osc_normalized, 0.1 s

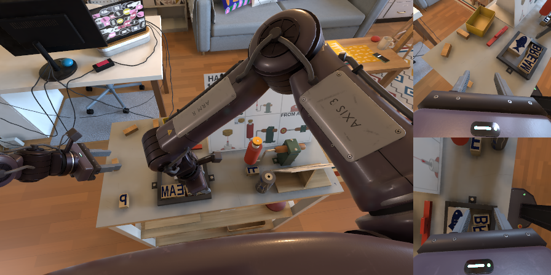R 372 -34 65, 6 -32 -95, -98 -18 0, 54. L 467 253 116, 38 -53 -76, -82 -58 0, 57. Base. Head -8 56. Camera 126 -8 695, 55 -8 -83, -14 -99 0

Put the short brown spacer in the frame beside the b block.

[-0.005, -0.030, 0.016, 0.002, 0.000, 0.118, 0.01, 0.034, 0.053, -0.035, 0.006, 0.005, -0.100, -0.03, 0.000, 0.000, 0.000, 0.000, 0.000]
